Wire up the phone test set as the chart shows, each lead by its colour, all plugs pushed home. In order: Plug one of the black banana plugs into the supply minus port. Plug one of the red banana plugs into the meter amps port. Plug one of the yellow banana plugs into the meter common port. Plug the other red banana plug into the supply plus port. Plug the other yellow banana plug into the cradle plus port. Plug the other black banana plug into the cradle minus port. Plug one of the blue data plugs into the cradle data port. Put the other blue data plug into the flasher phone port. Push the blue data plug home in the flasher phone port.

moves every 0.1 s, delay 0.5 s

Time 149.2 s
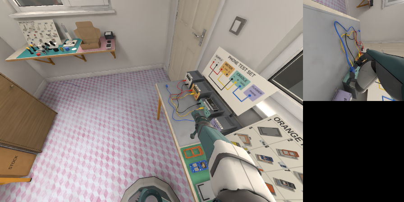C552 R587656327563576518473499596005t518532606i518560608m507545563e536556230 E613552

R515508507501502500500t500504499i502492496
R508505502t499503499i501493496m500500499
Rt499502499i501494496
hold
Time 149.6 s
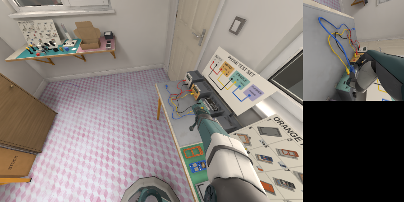C552 R590654339559578519478493597005t517532606i518560608m507545563e539564236 E613552

Rt500502499i501494497
Rt500503499i501494496m500500501
R502504500t500504499i502492496
R504509501500501501500t500504498
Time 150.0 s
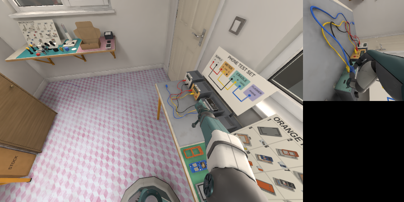C552 R595657342559579518480492598005t517532606i518560608m507545563e541568238 E613552

R507514502500502501500
R509517502500502501500t500505498m500500499
R509518502500502501500
R509517502
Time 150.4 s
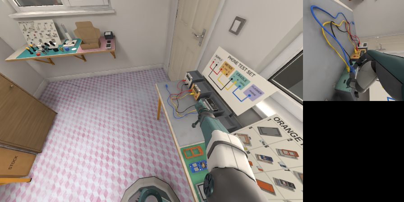C552 R596657342559578519480492598005t517532606i518560608m507545562e541568238 E613552

R510511501499501500500
R510505501
R508501501
R505500501499500500500
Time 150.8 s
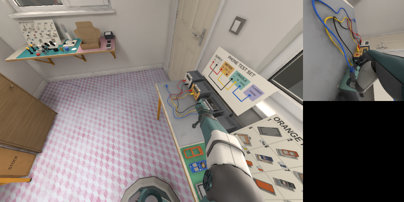C552 R599663342559579517483492598005t517532606i519560608m507545563e543572240 E613552

R504499501
hold
R501500500
R502500501
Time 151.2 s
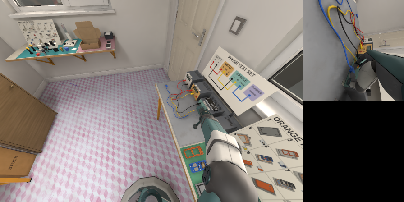C552 R603668343558580515484493598005t517532606i519560608m507545562e546577242 E613552

R503500501500500500500i501492495
Rt500507497i501491494
R504500500t500508497i501489494
R505500500t501510496i502488493
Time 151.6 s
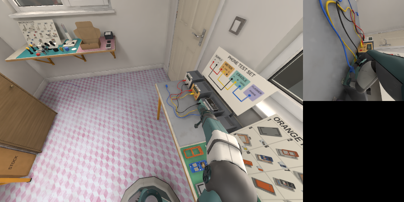C552 R605668343559580514485494599005t517532606i519560608m507545562e547578242 E613552

R505500500500500500500t500511495i502487493
Rt500513494i503486492
hold
hold
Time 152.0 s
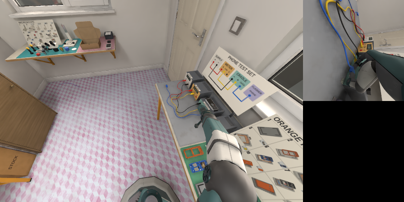C552 R605668344559580514485494599005t518532606i519560608m507545562e547579242 E613552

Rt500514493i503484490
Rt500515493
R504500500
R505501500
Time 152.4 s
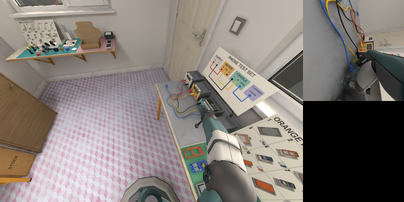C552 R606668343559580514484494599005t519532606i518560607m507545562e547579242 E613552

R506501500499500500500
R507501500
hold
hold
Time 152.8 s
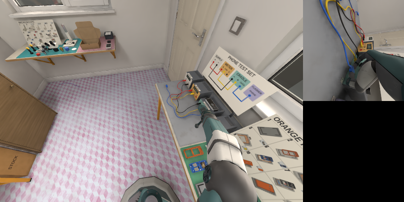C552 R606668343559579514484494599005t519532606i520560607m507545562e547579242 E613552

hold
hold
hold
R502501501
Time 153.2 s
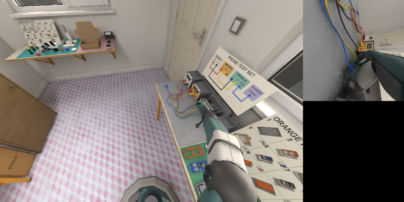C552 R607668343559579513484495599005t519532606i521560607m507545562e548579242 E613552

hold
R504501501
R506501501
R506501502500501500500
R506501502
R506501501
R505502500
R501501500
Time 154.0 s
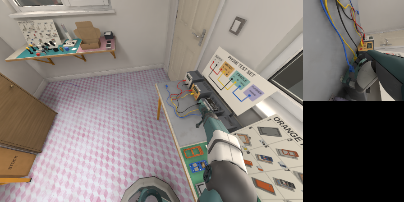C552 R607668343559579513484495599005t519532606i521560607m507545562e548579242 E613552

R499501500
R498501500
R499501500500500500500
Rt501513493i500486492
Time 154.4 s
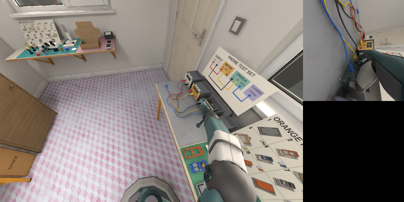C552 R608668344559579513485495599005t519532606i521560607m507545562e548580242 E613552

Rt501511495i500488494
Rt501507497i499492496
Rt500502499i497497499
Rt501499500i500501500
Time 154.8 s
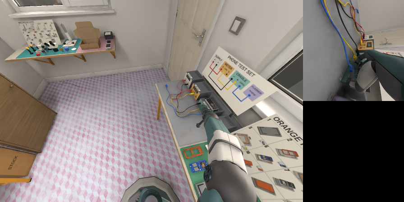C552 R608668344559579513485495599004t518532607i521560607m507545562e548580242 E613552

Rt500496500i500503499
Rt500494500i501505499
Rt499493500i499508500m500499505
Ri498507501m500499506
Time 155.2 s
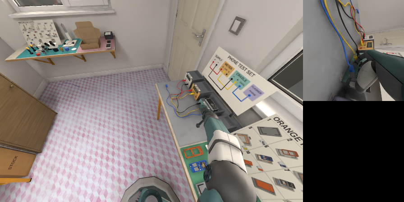C552 R608668344559579513485495599004t518532607i521560608m507545562e548580242 E613552

Rt499498500i497504501m500500506
R499499500t499500500m499500506
R496496499i498500500m499500506
R493491498499499501500
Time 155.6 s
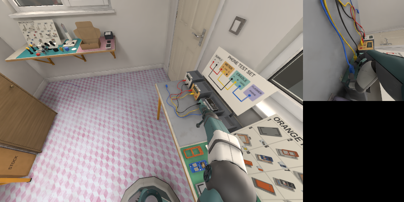C552 R608668344559579513485495599011t518528607i521563607m507545562e548580242 E613552

R490484498496499502500
R489478498493499504500m500500501
R489476499489499506500
R491476500485499507500
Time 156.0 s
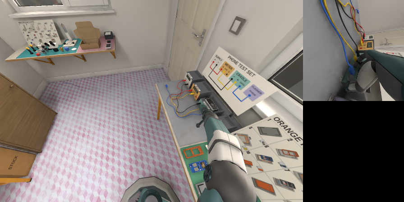C552 R607668344559579513485495599016t517525607i518569608m506544570e548580242 E613552

R493479500485499507500
R495483501486499507500
R497486501489500505500
R498491500492500504500
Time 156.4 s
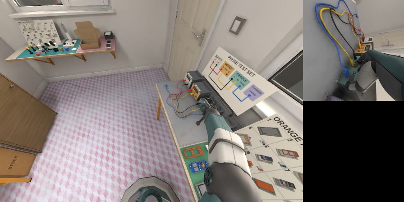C552 R603661343556583508483502599016t517525607i517569608m506544574e546576241 E613552

R498495499495500502500
hold
R500500500500500500500
hold
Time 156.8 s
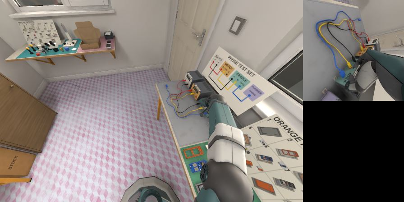C552 R600652342546588489480522596016t517525607i517569608m506544574e546581244 E613552

hold
B496500496
B488500490
B480500483
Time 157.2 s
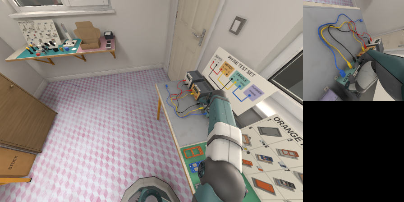C552 R599651342544589486480525595016t517525607i517569608m506544574e546583245 E613552

B472501477
R501499499 B464501470
B457501465
B450502460
R500500499 B444502453
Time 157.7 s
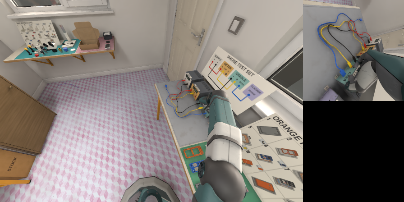C552 R599651342544589486480525595016t517525607i517569608m506544574e546583245 E613552

B440503450
R500500500 B436503446
B433503445
B431504443
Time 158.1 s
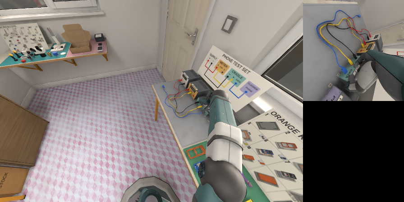C552 R600651342544589486480525595016t517525607i517569608m506544574e546583245 E613552

B430504441
R501500499 B430504442
B431504443
B434504445
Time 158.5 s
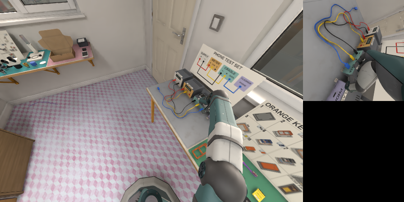C552 R600651342544589486480525595016t517525607i517569608m506544574e546583245 E613552

B437503448
B440503452
B445503455
B451502460
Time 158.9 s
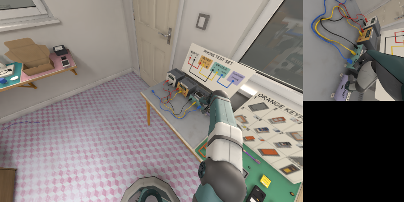C552 R600651342544589486480525595016t517525607i517569608m506544574e546583245 E613552

R501500500 B458502466
R499500501 B465502471
B473501478
B481501486
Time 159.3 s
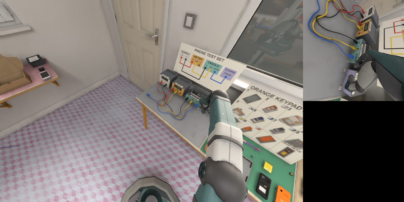C552 R600651342544589486480525595016t517525607i517569608m506544574e546583245 E613552

R499500500 B489501491
B495501498
B495501511
B489500527
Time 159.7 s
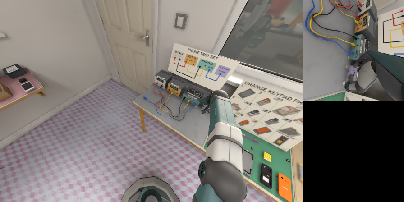C552 R600651342544589486480525595016t517525607i517569608m506544574e546583245 E613552

R497499501 B481500544
B476499558
R499499500 B473499569
B472499573
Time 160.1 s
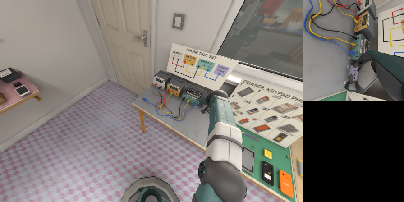C552 R599651342544589486480525595016t517525607i517569608m506544574e546583245 E613552

R500500500 B472498572
B475499566
B480499553
B486499538
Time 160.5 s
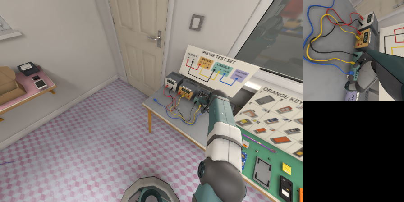C552 R599651342544589486479525595016t517525607i517569608m506544574e546583245 E613552

R501499499 B492500520
hold
R502500498
hold
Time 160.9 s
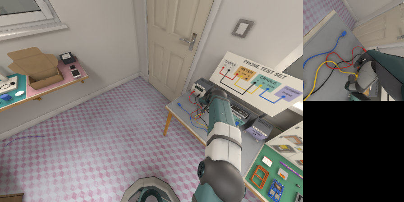C552 R599651342544589486480525595016t517525607i517569608m506544574e545583246 E613552

hold
hold
B500500500
E489500
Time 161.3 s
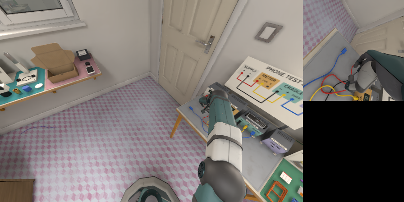C552 R599651342544589486480525595016t517525607i517569608m506544574e546583245 E613552

E464500
E430500
E399500
E377500
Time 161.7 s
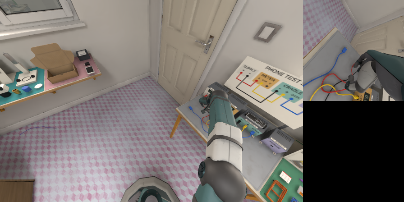C552 R599651342544589486480525595016t517525607i517569608m506544574e546583245 E613552

E371500
E380500
E405500
E441500
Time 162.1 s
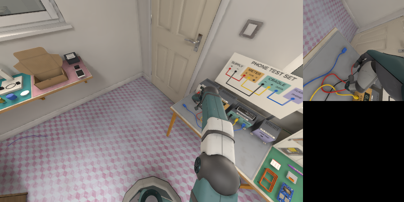C552 R584651353546589492468525591016t517525607i517569608m506544574e543583250 E606552

hold
hold
hold
hold
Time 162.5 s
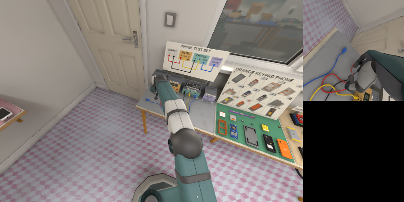C552 R508651378544589516426525562016t517525607i517569608m506544574e526583268 E576552

hold
hold
R499501499500505503500t500499500i500501500
R497502499500510506500
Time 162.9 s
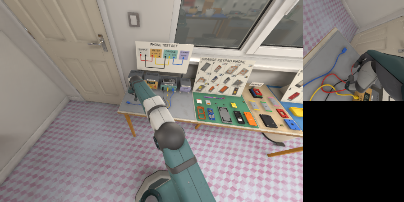C552 R477651376539589524415525546016t517525607i517569608m506544574e517583272 E564552

R495503499500514509500
R493505498499517512500
R492506497499520515500
R492506496499523517500
R492507496499523519500
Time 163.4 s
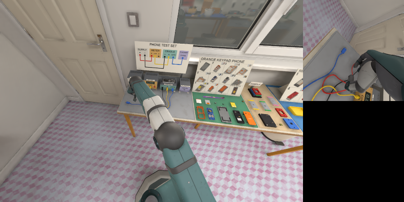C552 R477651376538590522416523550017t517524607i517569608m506544574e517583272 E564552

R491507496499523519500
R491508496498523520500
R492508496498522520500
R493508495498522521500
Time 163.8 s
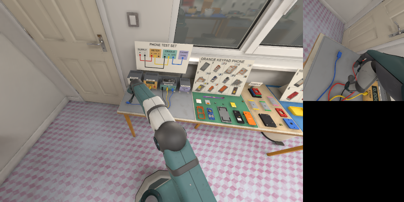C552 R473654375524596513430508571017t517524607i517570608m506544574e517580271 E564552

R493508495497522522500
R492508495497521522500
R492509495497520522500
R492509495496519522500
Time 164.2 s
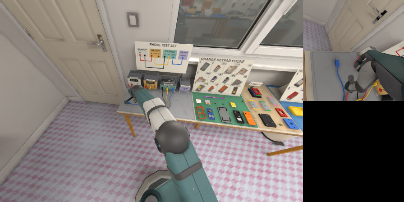C552 R468657373498600507459493591017t517524607i517570608m506544574e517576269 E564552

R493509495496517521500
R494508496497514519500
R495507497498512516500
R496505497498509512500
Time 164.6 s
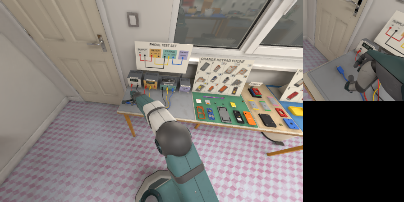C552 R464661371468594508493489599017t517524607i517570608m506544574e517573267 E564552

R497503497498506508500
R499501499499503504500
hold
R500500500
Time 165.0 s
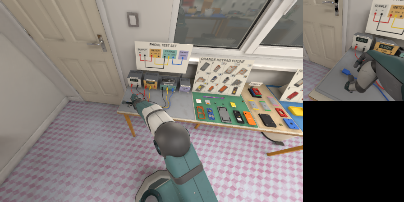C552 R460664369444581515520496598017t517524607i517570608m506544574e516573267 E564552

hold
R499500500
R497503505
R495506510501500501500
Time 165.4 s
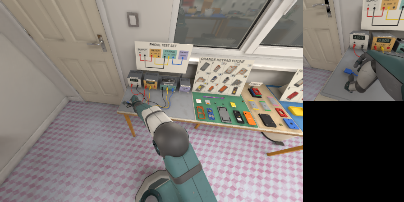C552 R459665369437576518528500596017t517524607i517570608m506544574e516574267 E564552

R493510515501501502500
R491512517
R493515514500501501500
R496516509
R499514504
R500510501
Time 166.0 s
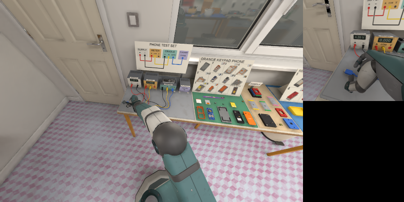C552 R457666371437575518528500596017t517524607i517570608m506544574e515577268 E564552

R501505500
hold
hold
Ri500501500
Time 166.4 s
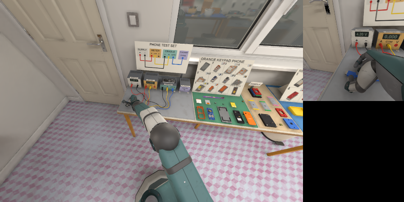C552 R454673377436574519529501596017t517524607i517570608m506544574e513587272 E564552

Rt500505500i500495500
hold
hold
Ri501495500
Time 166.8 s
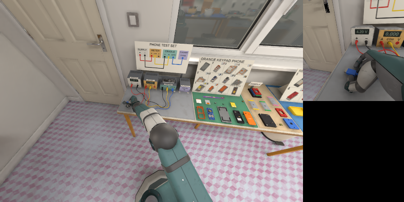C552 R454675377436574519529500596017t517524607i517570608m506544574e513589273 E564552

Rt500502500i501495500
Ri501495500
Rt500503500i500495500
Rt500503500i500495500
Rt500499500i500499500
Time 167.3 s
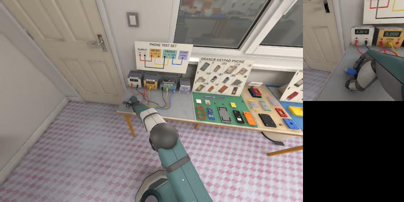C552 R454675377436574519529500596011t517528607i517565608m506544574e513589273 E564552

Rt500502498i501497498m500500499
Rt500506496i501494496m500500497
Rt501509496i502492495
Rt500505498i501495497m500500497
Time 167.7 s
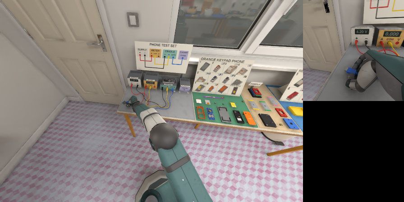C552 R454675377436574519529500596006t518530607i518560608m506544574e513589273 E564552

R500495500t500502499i501495498m500500497
R500489499t500501499i500496498m500500497
R501481497m500500497
R502475495500500500500m500500497
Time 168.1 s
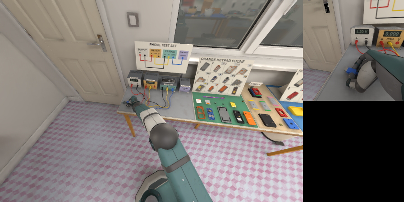C552 R454675377436574519529500596005t518531606i518559608m506544572e513589273 E564552

R504470492m500500497
R506471489
R505475490m500500497
R504482492m500501498
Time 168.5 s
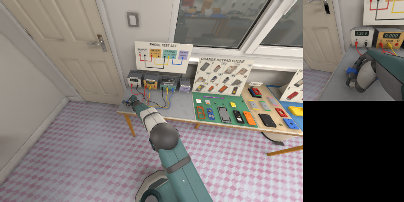C552 R454672377436574519529500596005t518532606i518560608m506544568e513587272 E564552

R502491495
hold
hold
hold
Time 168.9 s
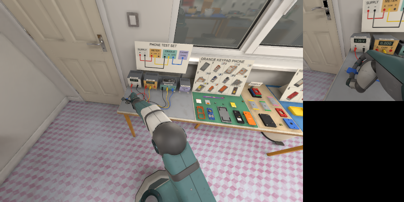C552 R456660373435574520529500596005t518532606i518560608m506544565e515577268 E564552

hold
B499500494
B498500484
B497500472
R501499500 B496500462
R501499500 B494500452
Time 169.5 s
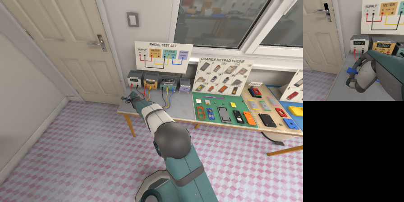C552 R457657372436574519529500596005t518532606i518560608m506545563e516572266 E564552

R501499500 B493500443
R501500500 B492500436
B491501430
B491501426
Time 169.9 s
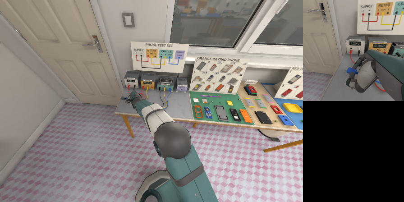C552 R457657372436574519529500596005t518532606i518560608m506545563e517572266 E564552

B490501423
R501499500 B490501422
B490501422
B491501425
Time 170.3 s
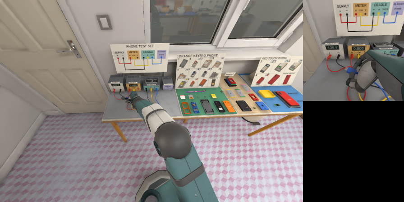C552 R458657372436574520529500596005t518532606i518560608m506545563e516572266 E564552

B492501428
R500500500 B492501434
B492501440
B494500449
